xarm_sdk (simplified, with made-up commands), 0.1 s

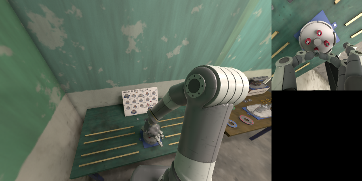R 396 50 97, 0 0 -100, -45 -90 0, 12, tips 0 -20 158, 30 94 177, 0 15 159, -30 105 172. Base. Camera 26 159 864, 78 2 -63, 3 -100 0
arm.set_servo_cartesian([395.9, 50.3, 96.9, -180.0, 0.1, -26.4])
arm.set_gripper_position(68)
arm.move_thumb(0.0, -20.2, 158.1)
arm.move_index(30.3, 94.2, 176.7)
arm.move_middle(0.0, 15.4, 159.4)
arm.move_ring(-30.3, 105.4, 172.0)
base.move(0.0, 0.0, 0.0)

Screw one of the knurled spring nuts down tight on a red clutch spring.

arm.set_servo_cartesian([395.0, 50.3, 96.8, -179.9, 0.1, -52.2])
arm.set_gripper_position(1)
arm.move_thumb(0.0, -17.1, 155.9)
arm.move_index(30.3, 94.6, 176.3)
arm.move_middle(0.0, 9.5, 156.3)
arm.move_ring(-30.3, 108.6, 170.2)
